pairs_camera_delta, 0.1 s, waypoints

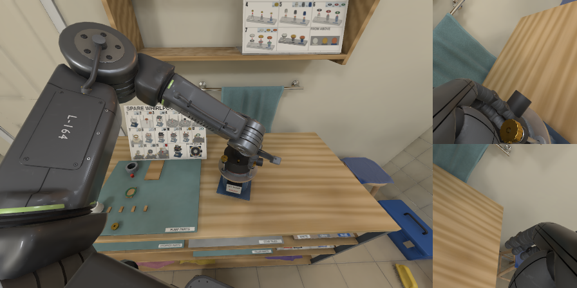R 478 76 265, 0 74 67, 31 -63 71, 81, tips 13 -10 103, 18 89 104, 3 90 105, -11 90 102, -24 88 86. L 126 66 510, -1 76 65, -48 57 -67, 25, tips 13 -21 105, 20 -59 106, 5 -58 106, -8 -34 56, -18 -32 50. Base. Head 18 42. Camera 617, 0 -74 -67

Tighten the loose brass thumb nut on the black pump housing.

R: position x=+0 y=+0 z=+0 rotation rx=+0.1 ry=+0.0 rz=+0.0 | L: position x=+2 y=-1 z=-1 rotation rx=+1.5 ry=-26.8 rz=-24.0 grip=-1 thumb thumb_x=+0 thumb_y=+0 thumb_z=+0 index index_x=+0 index_y=+0 index_z=+0 middle middle_x=+0 middle_y=+0 middle_z=+0 ring ring_x=+0 ring_y=-1 ring_z=+0 little little_x=+1 little_y=+0 little_z=-1 | base forward=+0 left=+0 turn_left=+0.0 | head pan=-0.3 tilt=+0.1
